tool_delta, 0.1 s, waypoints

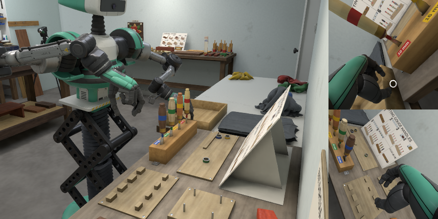R -116 270 794, 0 100 0, 99 0 14, 34, tips 15 22 125, 24 71 126, 6 71 126, -10 41 66, -21 39 59. L 111 474 1291, 38 91 18, -83 25 50, 18, tips 15 -24 124, 15 -70 125, 6 -43 74, -10 -40 66, -22 -39 60. Base. Camera 524, 0 32 95, 100 0 0

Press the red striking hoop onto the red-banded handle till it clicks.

R500501500500500500499t500500500i500500500m500500500r500500500l500500499 L501501520499501501499t500500500i501500500m500500499r500500500l500500500 B500500500
